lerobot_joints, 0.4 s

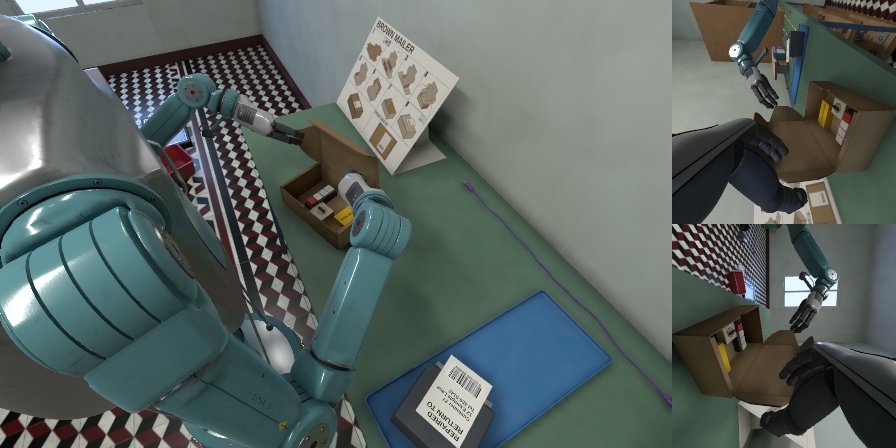R joints 8 22 -11 125 57 -62 -81, 450 -114 977, 72 19 -67, -8 98 19, 52, tips 16 14 125, 21 81 125, 4 82 125. L joints -3 19 -1 134 51 -64 -78, 427 161 977, 74 -6 -67, -9 98 -19, 52, tips 15 -14 124, 21 -82 125, 4 -82 125. Torso joints 355. Base. Camera 121 -430 1467, 36 49 -79, 78 -62 -2
{"right_j1.pos": 8.4, "right_j2.pos": 22.3, "right_j3.pos": -11.1, "right_j4.pos": 125.2, "right_j5.pos": 56.8, "right_j6.pos": -62.5, "right_j7.pos": -80.7, "right_grip.pos": 54, "right_thumb_x.pos": 15.7, "right_thumb_y.pos": 14.4, "right_thumb_z.pos": 124.8, "right_index_x.pos": 21.1, "right_index_y.pos": 81.1, "right_index_z.pos": 125.0, "right_middle_x.pos": 3.7, "right_middle_y.pos": 81.9, "right_middle_z.pos": 124.7, "left_j1.pos": -2.5, "left_j2.pos": 19.0, "left_j3.pos": -1.2, "left_j4.pos": 133.8, "left_j5.pos": 50.7, "left_j6.pos": -63.6, "left_j7.pos": -78.3, "left_grip.pos": 55, "left_thumb_x.pos": 15.2, "left_thumb_y.pos": -14.4, "left_thumb_z.pos": 124.2, "left_index_x.pos": 20.7, "left_index_y.pos": -81.9, "left_index_z.pos": 125.0, "left_middle_x.pos": 4.1, "left_middle_y.pos": -81.8, "left_middle_z.pos": 125.0, "t1.pos": 355.2, "forward.pos": 0.0, "left.pos": 0.0, "turn_left.pos": 0.0}

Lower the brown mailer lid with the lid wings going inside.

{"right_j1.pos": 15.4, "right_j2.pos": 22.9, "right_j3.pos": -7.3, "right_j4.pos": 120.3, "right_j5.pos": 64.5, "right_j6.pos": -71.5, "right_j7.pos": -66.2, "right_grip.pos": 57, "right_thumb_x.pos": 14.9, "right_thumb_y.pos": 12.6, "right_thumb_z.pos": 124.8, "right_index_x.pos": 21.0, "right_index_y.pos": 81.3, "right_index_z.pos": 125.0, "right_middle_x.pos": 3.7, "right_middle_y.pos": 82.1, "right_middle_z.pos": 124.8, "left_j1.pos": 4.5, "left_j2.pos": 19.8, "left_j3.pos": 4.4, "left_j4.pos": 129.7, "left_j5.pos": 59.5, "left_j6.pos": -73.9, "left_j7.pos": -63.6, "left_grip.pos": 57, "left_thumb_x.pos": 15.2, "left_thumb_y.pos": -12.5, "left_thumb_z.pos": 124.2, "left_index_x.pos": 20.6, "left_index_y.pos": -82.1, "left_index_z.pos": 125.0, "left_middle_x.pos": 4.1, "left_middle_y.pos": -81.5, "left_middle_z.pos": 125.1, "t1.pos": 355.0, "forward.pos": 0.0, "left.pos": 0.1, "turn_left.pos": 0.0}
